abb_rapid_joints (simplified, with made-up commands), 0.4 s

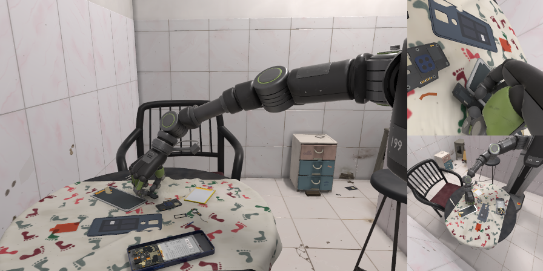R joints 83 43 59 36 -25 -48 -88, 610 -318 9, 11 -12 -99, 62 79 -3, 7, tips 18 34 97, 21 64 97, 6 50 65, -12 47 59, -26 45 54. Torso joints 585. Camera 399 429 383, 6 -96 -26, -100 -6 -1
MoveAbsJ [83.3,42.9,59.4,35.8,-25.2,-48.2,-88.1], v10, fine, tool0;
g_MoveTo 6.6;
Set_thumb [17.9,34.1,97.4];
Set_index [21.2,63.7,97.1];
Set_middle [6.4,50.1,64.6];
Set_ring [-12.0,47.0,58.6];
Set_little [-25.6,44.6,53.8];
Set_torso [585.4];

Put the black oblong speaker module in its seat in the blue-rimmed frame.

MoveAbsJ [85.4,44.2,58.4,38.2,-26.0,-48.1,-86.8], v30, fine, tool0;
g_MoveTo 2.9;
Set_thumb [18.3,36.9,96.2];
Set_index [21.3,61.7,96.3];
Set_middle [6.5,50.2,64.2];
Set_ring [-12.0,47.0,58.3];
Set_little [-25.5,44.6,54.0];
